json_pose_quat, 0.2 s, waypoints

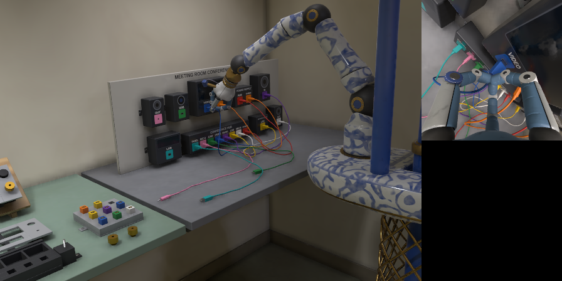R 694 85 199, 65 -1 -76, 29 -92 27, 0, tips 0 -9 133, 5 3 130, -7 7 134. Base. Camera -556 1262 526, 71 -65 -26, -69 -73 -5
{"arm": {"position": [0.694, 0.085, 0.199], "rotation": [0.077, 0.919, 0.188, 0.337], "gripper": 0.000, "thumb": [0.000, -0.009, 0.133], "index": [0.005, 0.003, 0.130], "middle": [-0.007, 0.007, 0.134]}, "base": [0.000, 0.000, 0.000]}

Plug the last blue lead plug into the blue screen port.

{"arm": {"position": [0.700, 0.086, 0.199], "rotation": [0.080, 0.918, 0.189, 0.339], "gripper": 0.002, "thumb": [0.000, 0.006, 0.122], "index": [-0.009, -0.005, 0.118], "middle": [0.011, -0.007, 0.116]}}
